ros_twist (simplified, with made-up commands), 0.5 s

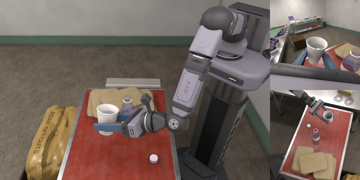R 621 -144 209, 41 -84 -36, -90 -32 -29, 59. Camera 917 325 805, -54 -55 -63, -72 70 0

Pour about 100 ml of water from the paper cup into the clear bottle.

twist: {linear: {x: -0.071, y: -0.023, z: 0.012}, angular: {x: 0.13, y: -0.38, z: -0.05}}
gripper: {position: 0.058}
